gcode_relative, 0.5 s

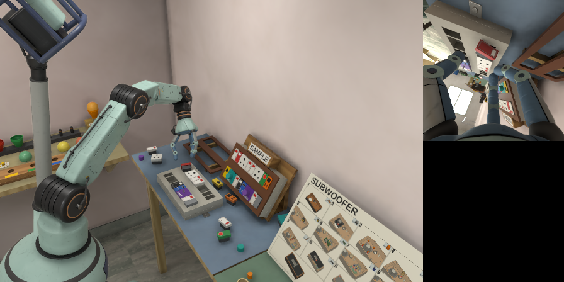R 456 256 899, -7 -60 -80, 99 -12 1, 39, tips 0 -64 147, 8 5 147, -8 5 147. Base. Camera 60 -991 1735, 31 80 -51, 93 -38 -2

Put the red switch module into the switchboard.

G91 G1 X0.9 Y-7.7 Z-13.0 A-5.2 B2.2 C-4.5 S39.4
